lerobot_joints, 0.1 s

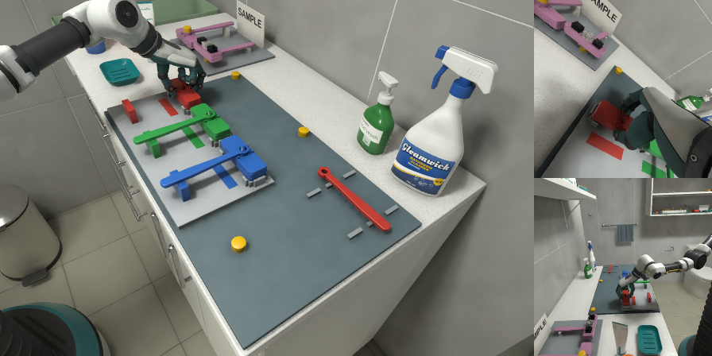R joints 46 2 50 -17 -62 30, 678 -295 55, 3 -1 -100, 89 -46 3, 32, tips 14 24 124, 23 71 125, 5 71 125, -10 43 56, -22 42 51. Torso joints 449. Base. Camera 131 -788 485, 63 30 -71, 46 -89 4
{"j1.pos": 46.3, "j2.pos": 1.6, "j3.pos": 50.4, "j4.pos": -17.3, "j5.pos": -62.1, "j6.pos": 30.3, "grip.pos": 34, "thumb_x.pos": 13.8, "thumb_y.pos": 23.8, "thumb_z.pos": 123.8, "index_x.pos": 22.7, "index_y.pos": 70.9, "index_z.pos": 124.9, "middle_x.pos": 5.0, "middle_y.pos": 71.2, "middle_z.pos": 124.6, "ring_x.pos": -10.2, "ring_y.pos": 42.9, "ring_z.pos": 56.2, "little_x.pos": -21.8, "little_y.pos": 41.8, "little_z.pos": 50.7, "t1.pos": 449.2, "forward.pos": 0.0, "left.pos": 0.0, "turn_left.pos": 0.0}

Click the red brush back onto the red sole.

{"j1.pos": 46.2, "j2.pos": 1.7, "j3.pos": 50.3, "j4.pos": -17.3, "j5.pos": -61.9, "j6.pos": 30.3, "grip.pos": 18, "thumb_x.pos": 15.9, "thumb_y.pos": 44.8, "thumb_z.pos": 117.8, "index_x.pos": 21.7, "index_y.pos": 59.9, "index_z.pos": 122.9, "middle_x.pos": 5.0, "middle_y.pos": 61.2, "middle_z.pos": 121.6, "ring_x.pos": -10.5, "ring_y.pos": 42.4, "ring_z.pos": 55.9, "little_x.pos": -21.4, "little_y.pos": 41.8, "little_z.pos": 50.6, "t1.pos": 449.2, "forward.pos": 0.0, "left.pos": 0.0, "turn_left.pos": 0.0}
